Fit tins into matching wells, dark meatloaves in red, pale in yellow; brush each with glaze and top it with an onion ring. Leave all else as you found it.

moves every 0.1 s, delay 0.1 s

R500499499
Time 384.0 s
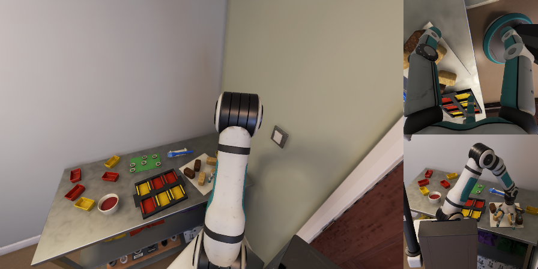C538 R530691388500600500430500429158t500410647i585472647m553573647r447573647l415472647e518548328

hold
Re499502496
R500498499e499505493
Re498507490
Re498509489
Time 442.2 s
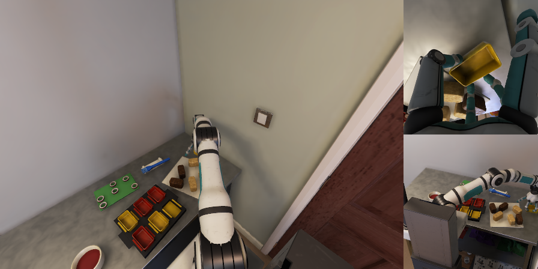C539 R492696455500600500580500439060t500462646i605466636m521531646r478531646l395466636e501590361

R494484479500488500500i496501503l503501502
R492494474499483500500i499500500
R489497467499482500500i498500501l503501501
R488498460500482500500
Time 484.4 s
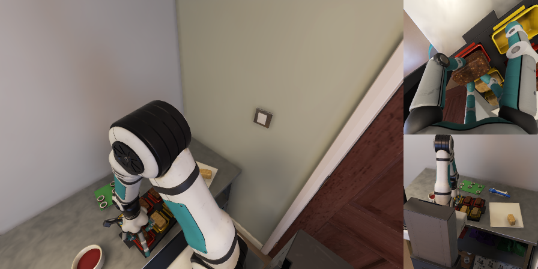C538 R430690319496600495561506579043t500470646i593469643m517524646r483525646l403469642e478539296

Rr503496498
hold
Rt500506498r502496499
R503503501
R504509502
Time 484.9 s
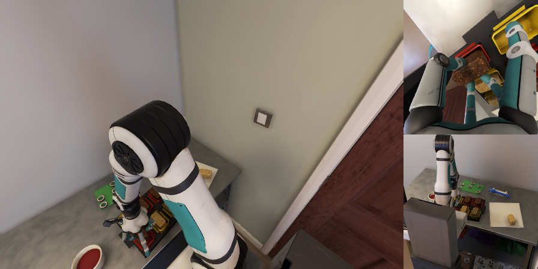C538 R430690319496600495561507579043t500471646i593469643m517524646r483525646l403469642e477540297

R503515502
R501519501
R501517500
R501512500
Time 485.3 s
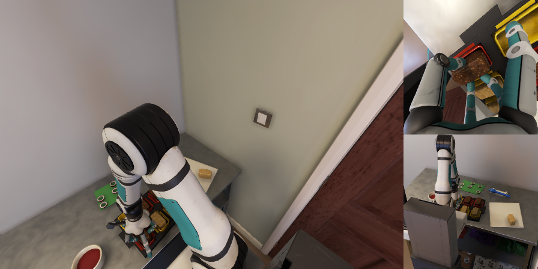C538 R430698319497600494561507579043t500471646i593469643m517524646r483525646l403469642e471544301

R501506500
R502502500
hold
hold
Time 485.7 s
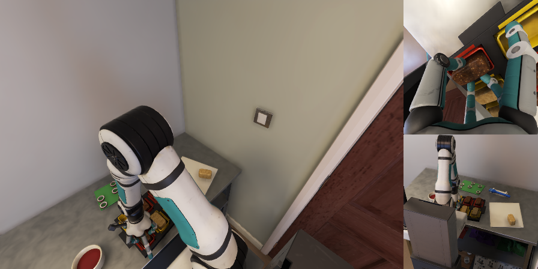C538 R430700319496600495561507579043t500471646i593469643m517524646r483525646l403469642e469545302

Rt500505499m498497499r501497499l496499497
R501499500t500502499m499499499r501499499l498499499
R501500500t500500499m501500500r500501500l499500500
Rt500499500m501500500
Rt500499500m501501500r499501500
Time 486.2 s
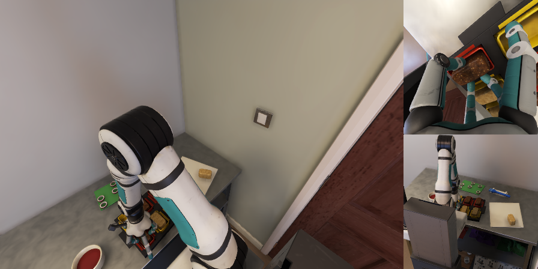C538 R430700319496600495561507579045t500469646i593469643m517525646r483525646l402468642e469545302

R501496500t500499500
R501492500t500498500i503499499m502502500r498502500l497499498
R502483501t500495500i507498496m504504500r496504500l494498496
R504473503t500495500i512496493
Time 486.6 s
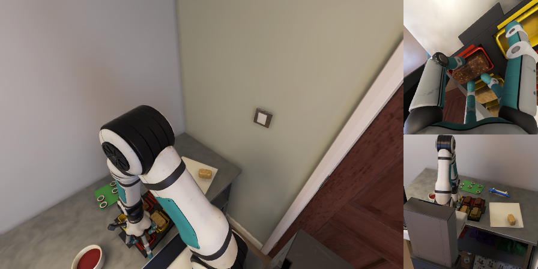C538 R430698319496600495561507579049t500467647i595469642m518526646r482527646l403469642e472543300

R512469512500499500500i513496491m503503500l491497493
R521472523500497500500i512497491l494498495
R528482533501495500500i506498495l490497492
R531492539501494499500l491497492
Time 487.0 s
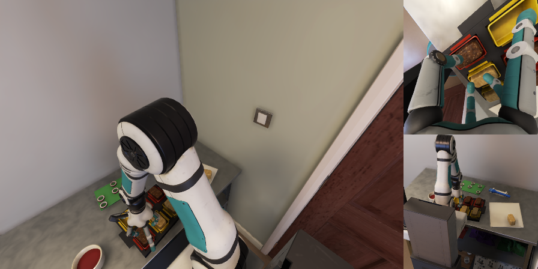C538 R436686327496600495558507581058t500463647i607465634m522529646r479530647l397467638e484538298

R533498541501494499500i504499497
R534500541501494499500i504499496l494498494
R534500541501494499500l496498496
R534500541502494499500
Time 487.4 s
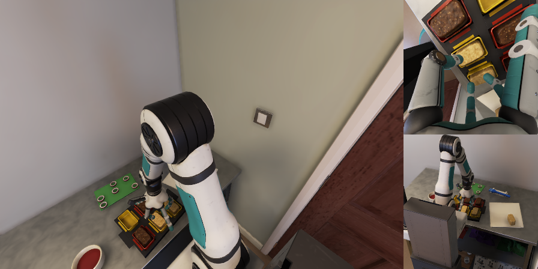C538 R450685344497600495551506586058t500463647i610464632m522530646r479530647l392465633e489538304

R534500541502494499500i504499496
R534500540501495499500i503499498l496499496
R534500541501495499500
R534500541502494499500i502499498
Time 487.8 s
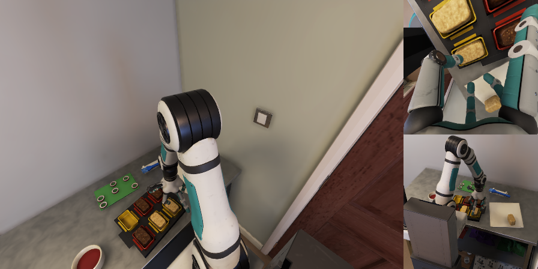C538 R465685362498600496543504590058t500463647i611464631m522530646r479530647l391464632e493540312

R533500540502494499500
R533500540501494499500
R534500540501494500500
R534500540501494500500
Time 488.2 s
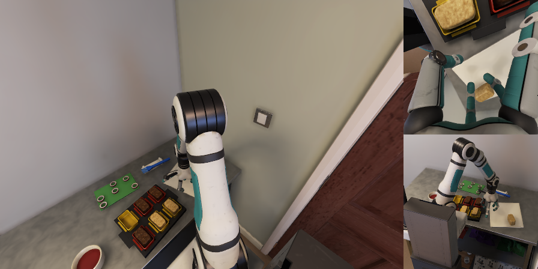C538 R479685380499600497535503594058t500463647i613463629m522530646r479530647l391465632e498544321

R533500540502494499500
R533499539502495499500
R532500538501494499500
R531501536501493499500
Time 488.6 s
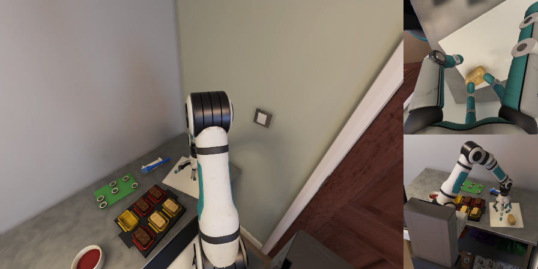C538 R493685397499600499527501596058t500463647i613463629m522530646r479530647l391465632e503549330

R524506529
R516511519
R508510509501499499500
R503505502
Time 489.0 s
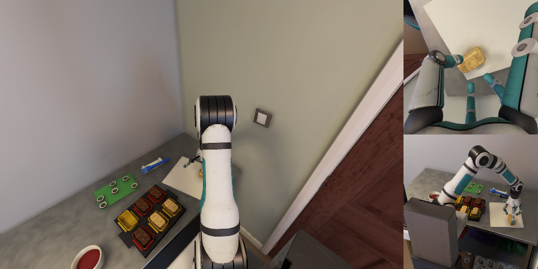C539 R502689409500600499521501598058t500463647i613463629m522530646r479530647l391465632e506555337

R501501499501500500500
hold
hold
hold
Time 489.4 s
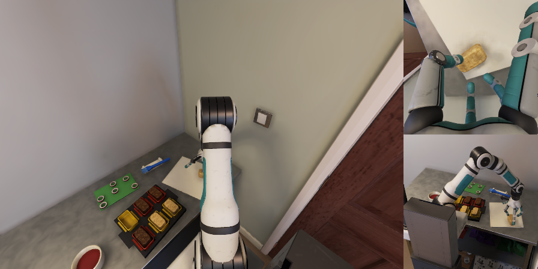C539 R503690409500600500521500598058t500463647i613463629m522530646r479530647l391465632e506555337

R499503499
R498512498500499500500
R498520498500498500500
R499523499
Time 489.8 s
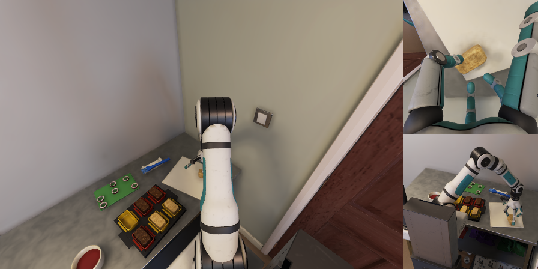C538 R502694409500600500520500598058t500463647i613463629m522530646r479530647l391465632e505557340

R500519499t500503500m498498500r501498500
R500511498t500507500m496495500r503495500
R500504498t500510500m495493500r505492500
Rt500505500m497496500r504494500
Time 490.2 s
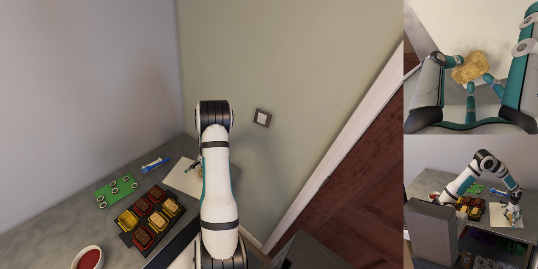C539 R502701409500600500519500598051t500468647i613463629m520527646r480528647l391465632e505560343

Rt500503500m500501500r503496500
Rt500503499m499498499r501498499l497499497
Rt500507497i497501503m497495498r503496498l500500499
R500495499i494502505m497495498l503501502
R500483499t500507497i493502506m497495498r503495497l504501503
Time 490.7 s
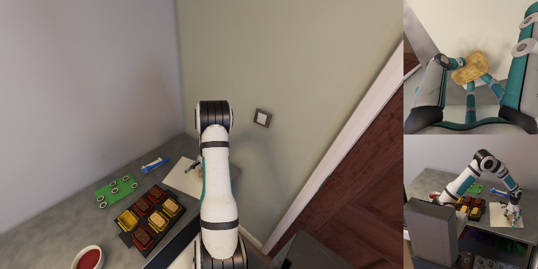C539 R502701409500600500519500598045t500471647i612464630m518525646r482525647l392465634e505560343

R496471496i494502505r503495498l503501502
R486463488500501500500i494502505l501500501
R474465480500503500500i494502505
R463479472500505500500
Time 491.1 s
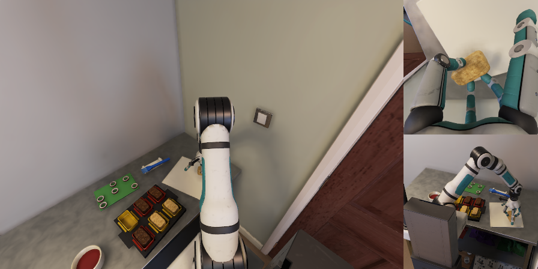C539 R498689406500600500520500598044t500471647i604466637m518525646r483525647l400467640e503551333

R457493468500507500500t500506498i499501501
R455499466500507500500
R456499466500506500500
R456498467500506501500
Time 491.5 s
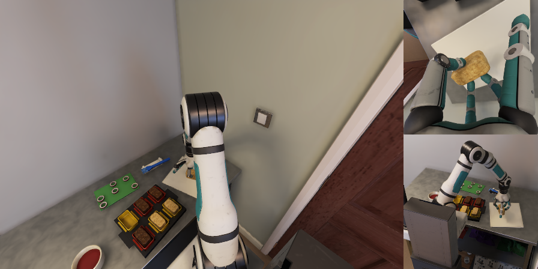C539 R479686392501600500530499595044t500471647i602467639m518525646r483525647l398467638e495547325

R456499467499506501500
R456499466499506500500
R456499466500506500500
R456498467500506501500
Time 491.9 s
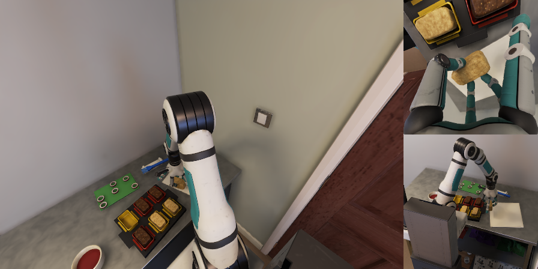C538 R459686378501600500539499592044t500471647i602467639m518525646r483525647l398467638e487544318

R456499467500506501500
R456499467500506501500
R457499467499506501500
R457499467499506501500m496496499r502495498l501500500
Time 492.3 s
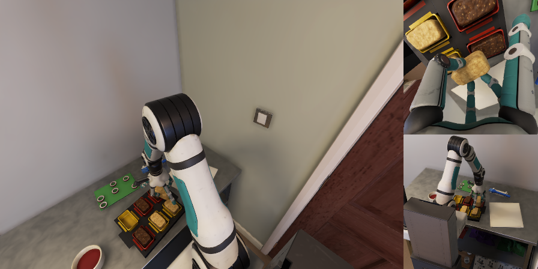C538 R440685363501600501547499588044t500471647i602467639m518525646r483525647l398467638e479544312

R456499468500506501500
R456499468500506501500
R457499468499506501500l504501502
R459499469499507501500m498496498l505502503
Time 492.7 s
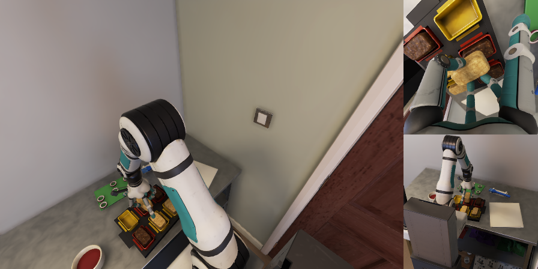C538 R420686349501600501555499583043t500471647i602467639m517525647r482524647l399467639e471546307

R464502473500506500500l506502504
R474508480500503500500l505502503
R485511488
R494507495
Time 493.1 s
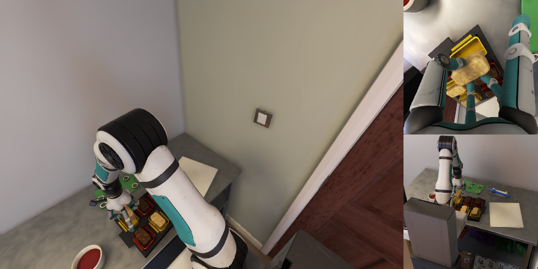C538 R406688338501600501561499579043t500471647i602467639m517525646r482524647l405469642e463549305

R500502499
hold
hold
hold
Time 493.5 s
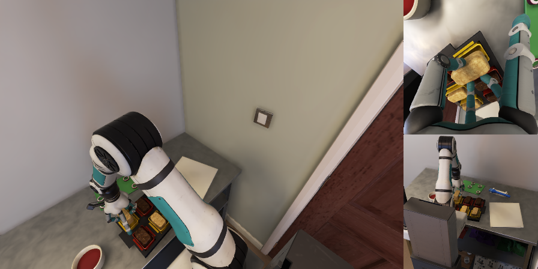C538 R405690338501600500561499580043t500471647i602467639m517525646r482524647l406469643e463550305

R501500501500501501500
R503505501
R504512501
R503518501500500501500
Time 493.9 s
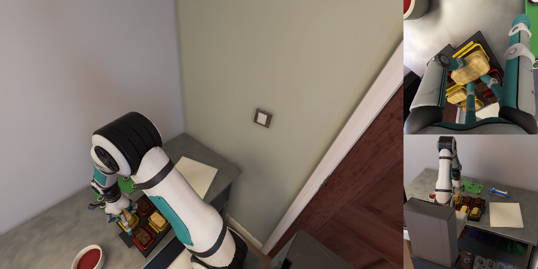C538 R406693338500600500561500579043t500471647i602467639m517525646r482524647l406469643e461551306

R502519501
R502515500
R501509499
R501503499
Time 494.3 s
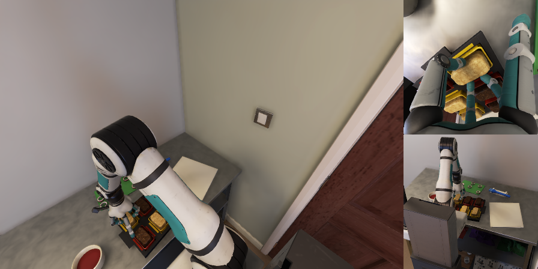C538 R406700338499600500561500579043t500471647i602467639m517525646r482524647l406469643e458554308

R501500500
hold
hold
R502499500t500504499m499497499r502498499
R502500500t500501500m500499500r500499500
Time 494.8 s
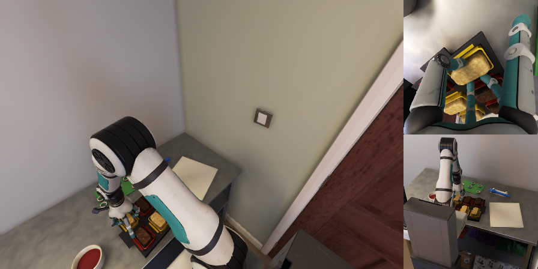C538 R406700338499600500561500579044t500471647i602467639m517525646r482524647l406469643e458555308

R501500500t500499500m500501500r500501500
Rm500501500r499501500
R501498500t500499500m501501500
R501495500m501501500r499501500
R501490500t500496500m503503500r497503500
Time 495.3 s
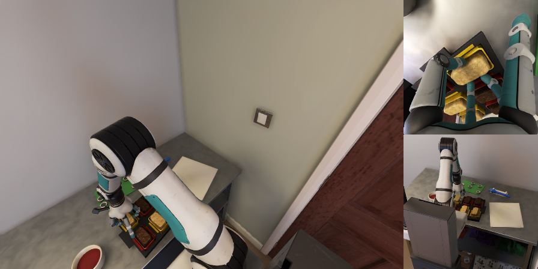C538 R406700338499600500561500579047t500469647i602467639m517526647r481526647l406469643e458554308

R502483500t500493499i505498496m504504500r496505500l491497495
R502480500t500494499i508497494r497504500l487496492
R501479500i508497493r499502500l487496491
R501483500i507498494l490497491
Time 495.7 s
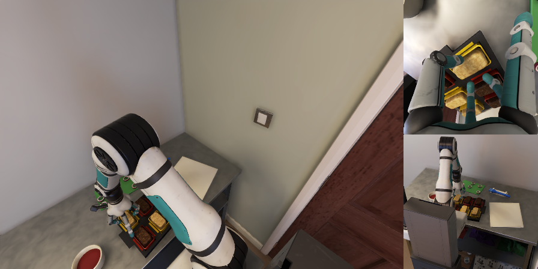C538 R406693338499600500561500579058t500463647i606466635m521530647r478530647l397466638e462550306

R502491500i504499497m501500500l493498494
R502497500t500501500i504499496
Ri503499497l495498495
Rl497499497
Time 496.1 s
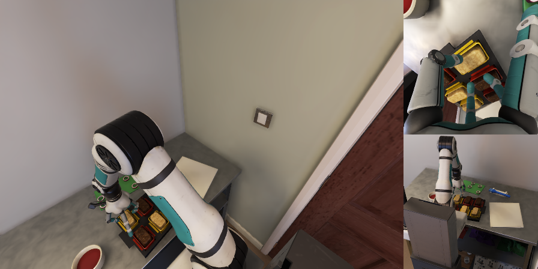C538 R406690338499600500561500579058t500463646i611464631m522530647r478530647l390464632e463549305

Rt500498501i501499499m501501500r499501500
Rt500488504i495501505m507509503r493509503l503501503
Rt500471505i485505511m518524504r482525504l512504509
Rt500457501i477507515m526536501r476533501l519506512
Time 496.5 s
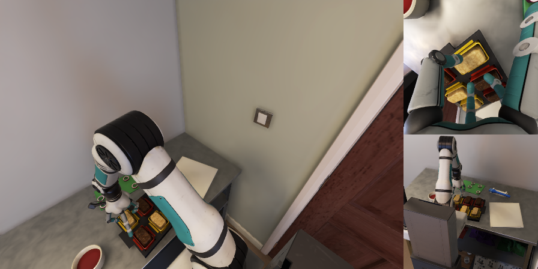C538 R406690338499600500561500579070t500457649i610464631m525534648r475534648l392465633e463549305

Rt500460497i478507513m523532498r477532498l520507511
R501499500m516522495r484523495
Rt500488496l506502501
Rt500495498
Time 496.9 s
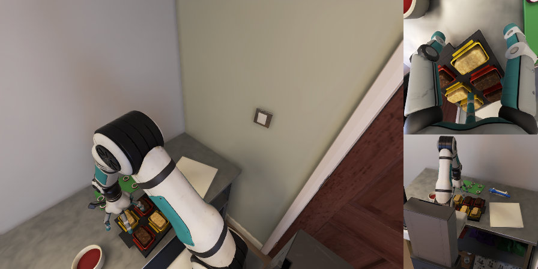C538 R406690338499600500561500579157t500413648i588471646m551569648r450570648l414472647e463549305

hold
R502499503500499500500t500507500i497501500m499498500r501498500l502500500
R504499514500494500500t500514500i494502500m496495500r503495500l505502500
R506499526500489500500i491503500m494493500r505492500l508503500
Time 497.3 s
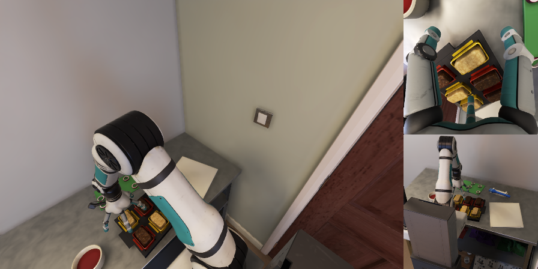C538 R406690339499600500560500580158t500414647i584473647m552571647r449571647l416473647e463550306

R509499537500486500500t500509500i490503500m494492500r506491500l510503500
R510499542500483500500t500505500i490503500m494492500r506491500l510503500
R511499544500482500500t500504500i490503500m494491500r507491500l510503500
R510499545500482500500t500504500i490504500m494491500r507491500l511503500
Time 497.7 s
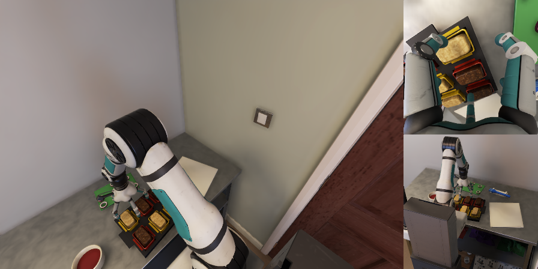C538 R409690356499600500540501592134t500426647i572476647m544561647r456561647l428476647e465553314

R510499545501482500500t500504500i489504500m493491500r507491500l511503500
R510499545501482500500t500506500i489504500m493491500r507491500l511504500
R511499545501482500500t500507500i489503500m493491500r507490500l511504500
R511500545500481500500t500508500i489503500m493491500r507490500l511504500
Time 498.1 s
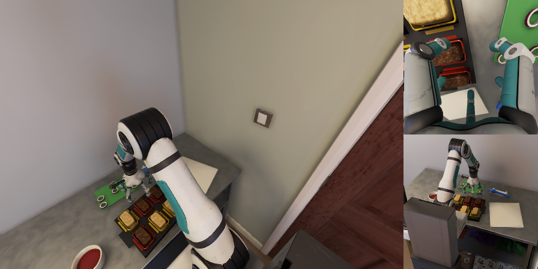C538 R413690375500600500513500599112t500432647i560481647m536550647r464550647l440480647e466558324

R511499544500481500500t500508500i489503500m493490500r507490500l511504500
R510499544501482500500t500508500i489504500m493490500r507490500l511504500
R510499544501482500500t500509500i489504500m493490500r507490500l511504500
R510499544501482500500t500509500i489504500m493490500r507490500l512503500
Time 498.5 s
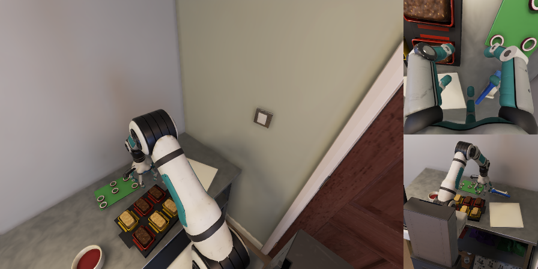C538 R417690395500600500485500599087t500442647i547484647m528539647r472539647l453485647e467565333

R510499544501482500500t500510500i488504500m493490500r507491500l512503500
R510499543500482500500t500510500i495502500m497495500r503496500l505501500
R510500541500482500500t500511500i495502500m497496500r502497500l505502500
R509500536501483500500t500511500i497501500r501498500
